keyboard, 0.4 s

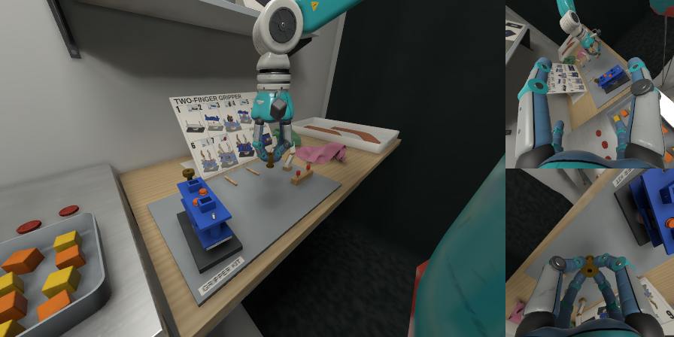R 40 146 343, 1 100 -1, -70 1 72, 18, tips 0 -16 123, 16 0 123, 0 16 123, -16 0 123. L -298 -85 101, 66 46 60, 67 0 -74, 126, tips 0 73 123, 73 0 123, 0 -73 123, -73 0 123. Base. Head -42 28. Camera 1180, 0 47 88, 100 0 0

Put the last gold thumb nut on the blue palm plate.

R> a46 s55 q29 x15 index 0 0 -1
